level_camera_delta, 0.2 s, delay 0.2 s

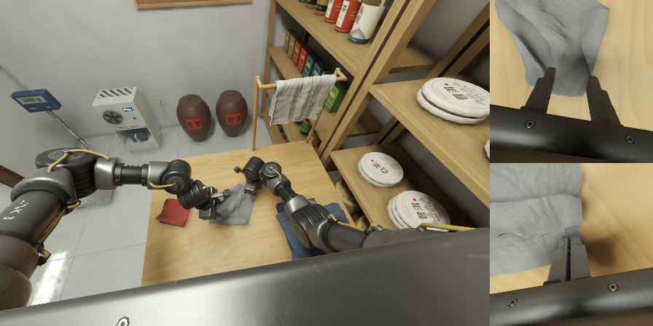R 36 809 404, 0 100 0, 32 0 95, 2. L -106 704 274, 26 95 15, 1 15 -99, 40. Base. Head -9 54. Camera 1622, 0 81 58, 100 0 0

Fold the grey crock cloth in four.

R501502499502500507502 L507507497490497505503 B500500500 E499500
